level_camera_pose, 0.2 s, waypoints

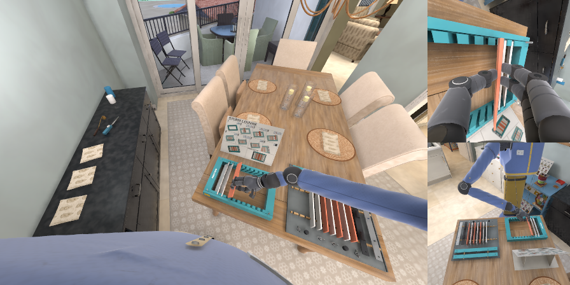R 133 870 385, -62 76 21, -71 -65 27, 1, tips 0 -12 176, 15 11 177, -15 11 178. Base. Camera 975, 0 76 65, 100 0 0
R533718346438576521429435527001t500500500i500500500m500500500 B500500500

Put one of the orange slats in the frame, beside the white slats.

R533719347438575522430434527000t500521490i500483492m500483493
